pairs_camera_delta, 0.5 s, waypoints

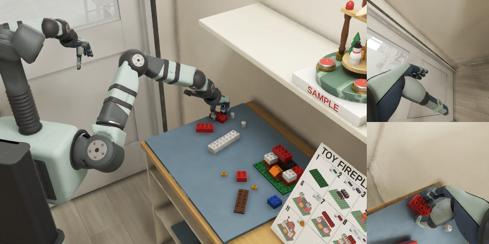R 136 -28 1727, 5 80 60, 66 -48 58, 41, tips 13 12 105, 20 66 105, 6 67 105, -8 33 55. L -374 -233 1706, 5 79 60, -28 59 -76, 81, tips 13 10 103, 18 -89 104, 3 -89 105, -11 -90 102. Base. Camera 1063, -5 -79 -61

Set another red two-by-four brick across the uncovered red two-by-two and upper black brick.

R: position x=+0 y=+0 z=+0 grip=-28 thumb thumb_x=+0 thumb_y=+7 thumb_z=-1 index index_x=+0 index_y=-7 index_z=+0 middle middle_x=+0 middle_y=-7 middle_z=-1 ring ring_x=+0 ring_y=+0 ring_z=+0 | L: position x=+0 y=+0 z=+0 rotation rx=+0.0 ry=+0.0 rz=+0.1 | base forward=+0 left=+0 turn_left=+0.0
